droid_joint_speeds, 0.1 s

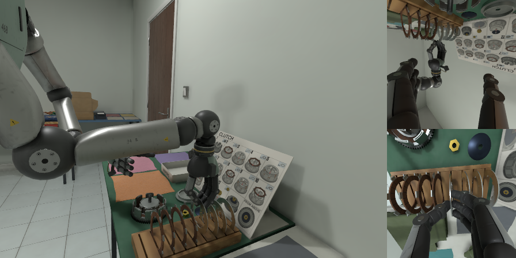R joints 20 -2 -3 82 -3 -102 5, 580 -200 136, 0 0 -100, 100 1 0, 0, tips 0 -8 145, 23 7 146, 0 6 147, -23 6 147. L joints 22 46 -91 103 40 5 -52, 457 35 191, 71 -69 -10, 70 72 -1, 126, tips 0 76 145, 23 -74 147, 0 -74 147, -23 -74 147. Torso joints 925. Base. Camera 296 -658 458, 46 86 -19, 89 -46 7

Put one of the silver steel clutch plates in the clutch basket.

[0.01, 0.00, 0.01, 0.01, 0.00, -0.02, 0.00, 1.00, 0.000, 0.000, 0.000, 0.000, 0.000, 0.000, 0.000, 0.000, 0.000, 0.000, 0.000, 0.000, 0.00, 0.00, 0.00, 0.00, 0.00, 0.00, 0.00, 0.00, 0.000, 0.000, 0.000, 0.000, 0.000, 0.000, 0.000, 0.000, 0.000, 0.000, 0.000, 0.000, 0.000, 0.000, 0.000, 0.00]
